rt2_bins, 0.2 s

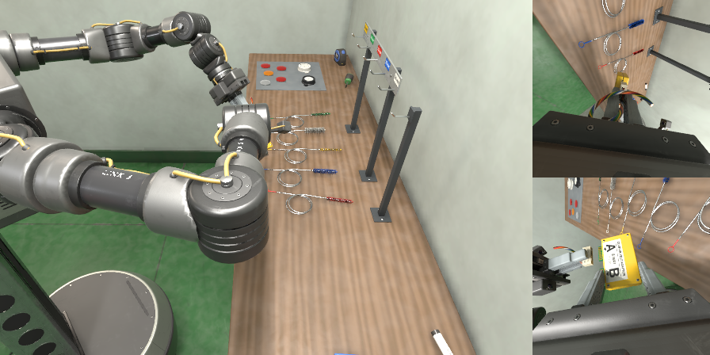R 554 -254 974, 47 56 -68, -3 -77 -64, 59. L 605 -176 994, 10 -73 -67, 32 -62 72, 9. Camera 94 -852 1534, 48 56 -67, 77 -64 2

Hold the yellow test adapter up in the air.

0 128 129 128 128 128 128 141 128 127 128 128 128 128 255
